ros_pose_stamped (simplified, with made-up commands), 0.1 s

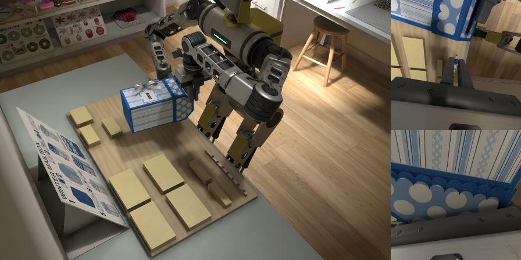R 295 32 140, 19 98 1, 38 -7 -92, 105. L 310 122 229, 0 0 -100, -99 11 0, 9. Base. Camera 854 924 1018, -41 -59 -70, -83 56 2
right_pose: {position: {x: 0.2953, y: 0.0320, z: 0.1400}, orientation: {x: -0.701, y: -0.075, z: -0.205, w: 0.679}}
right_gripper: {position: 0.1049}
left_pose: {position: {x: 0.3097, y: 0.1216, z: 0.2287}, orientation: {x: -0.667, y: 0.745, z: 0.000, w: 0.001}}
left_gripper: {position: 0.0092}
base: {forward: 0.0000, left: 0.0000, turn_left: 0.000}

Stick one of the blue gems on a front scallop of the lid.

right_pose: {position: {x: 0.2954, y: 0.0315, z: 0.1400}, orientation: {x: -0.701, y: -0.075, z: -0.205, w: 0.679}}
right_gripper: {position: 0.0700}
left_pose: {position: {x: 0.3162, y: 0.0631, z: 0.2467}, orientation: {x: -0.654, y: 0.757, z: 0.000, w: 0.001}}
left_gripper: {position: 0.0076}
base: {forward: -0.0001, left: 0.0000, turn_left: 0.000}
